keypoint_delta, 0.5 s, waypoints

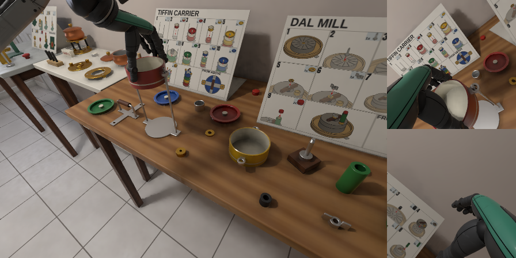R 506 35 213, 17 85 50, 28 -53 80, 96, tips 15 -12 123, 21 106 124, 4 106 125, -13 107 122, -28 104 102. L -124 175 448, 2 100 5, -55 6 -84, 94, tips 15 8 124, 21 -101 126, 3 -101 126, -12 -99 122, -28 -96 106. Base. Head 20 28. Camera 383, -5 66 75, 100 8 0

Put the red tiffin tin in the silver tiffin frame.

R500500500t500500500 L499588500508499512492501487t501479503i500505501m501510500r500504500l500500500 B500500500
